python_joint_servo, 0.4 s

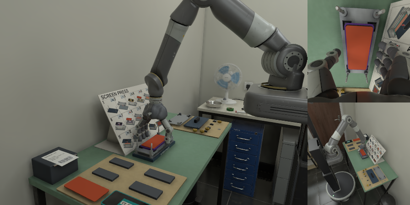R joints -29 47 -19 112 25 30 -20, 540 104 62, 0 -1 -100, 100 -3 0, 107, tips 0 -66 176, 30 64 178, 0 64 179, -30 64 179. Torso joints 876. Base. Camera 89 968 481, 46 -85 -24, -88 -48 2
arm.servo_j([-0.505, 0.827, -0.337, 1.953, 0.429, 0.527, -0.352])
arm.gripper.move(0.107)
arm.move_thumb(0.000, -0.066, 0.176)
arm.move_index(0.030, 0.064, 0.178)
arm.move_middle(0.000, 0.064, 0.179)
arm.move_ring(-0.030, 0.064, 0.179)
torso.move(0.876)
base.move(0.000, 0.000, 0.000)

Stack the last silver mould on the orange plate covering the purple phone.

arm.servo_j([-0.507, 0.823, -0.339, 1.954, 0.426, 0.531, -0.351])
arm.gripper.move(0.111)
arm.move_thumb(0.000, -0.068, 0.176)
arm.move_index(0.030, 0.066, 0.178)
arm.move_middle(0.000, 0.066, 0.178)
arm.move_ring(-0.030, 0.066, 0.178)
